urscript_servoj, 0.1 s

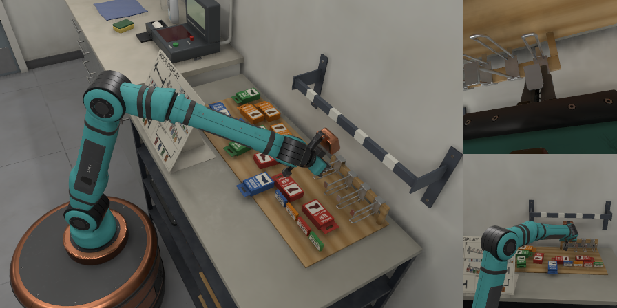R joints 52 15 93 49 38 -67, 683 -625 107, 75 -20 -63, 26 97 0, 4. Base. Camera -208 -1056 1031, 51 51 -69, 72 -69 3
servoj([0.9060, 0.2645, 1.6253, 0.8549, 0.6653, -1.1758])
rq_move(246)
set_base([0.000, 0.000, 0.0000])

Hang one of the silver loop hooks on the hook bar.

servoj([0.9079, 0.2564, 1.6019, 0.8318, 0.6856, -1.1436])
rq_move(255)
